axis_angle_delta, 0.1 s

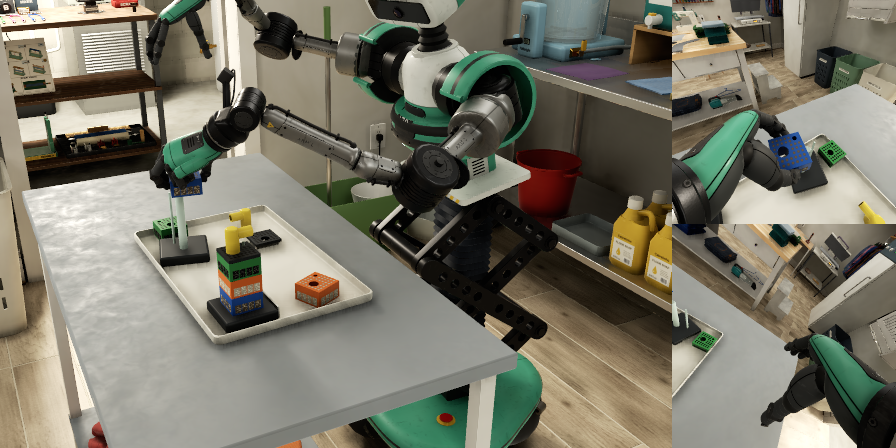R 581 -218 335, 0 0 -100, 100 0 0, 96, tips 15 -12 123, 21 106 124, 4 106 125, -13 107 122, -28 104 102. L 681 131 186, -8 -55 -83, -99 15 0, 50, tips 15 -13 124, 23 -78 126, 7 -78 125, -10 -43 56, -22 -42 51. Base. Camera 986 1453 685, -38 -83 -41, -91 42 -1

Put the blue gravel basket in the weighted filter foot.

left position: 0.0 -0.4 0.0; rotation: -0.31 -0.02 0.95 0.1; gripper: 3.5; thumb: 0.2 -3.0 -0.7; index: -0.1 1.5 -0.2; middle: 0.0 1.6 -0.4; ring: 0.0 0.1 0.0; little: 0.1 0.1 0.1
